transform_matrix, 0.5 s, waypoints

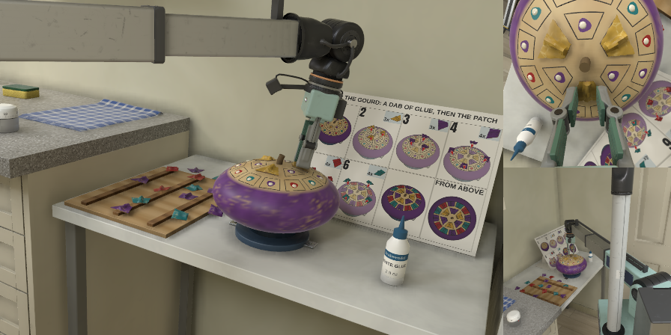R 810 397 966, -17 0 -99, -3 100 0, 24. Base. Camera 683 -514 1215, 3 96 -29, 100 -1 8
matrix: -0.986 -0.033 -0.166 0.810 -0.032 0.999 -0.005 0.397 0.166 0.001 -0.986 0.966; gripper: 0.024
base: 0.000 0.000 0.000

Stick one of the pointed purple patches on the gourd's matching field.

matrix: -0.884 0.451 -0.120 0.701 0.455 0.890 -0.006 0.409 0.104 -0.060 -0.993 1.016
